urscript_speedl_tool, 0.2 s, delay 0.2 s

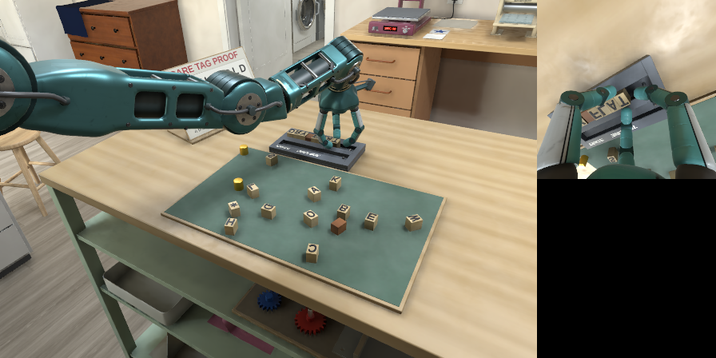R 144 455 848, 4 100 6, -5 6 -100, 33, tips 0 -26 152, 19 11 150, -23 13 152. Base. Camera 494, -3 55 83, 100 6 0

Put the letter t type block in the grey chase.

speedl(in_tool([0.001, -0.002, -0.050, 0.00, 0.00, 0.00]), a=5)
rq_move(195)
set_thumb([0.000, 0.000, 0.000])
set_index([0.000, 0.000, 0.000])
set_middle([0.002, 0.000, 0.007])
set_base([0.000, 0.000, 0.00])
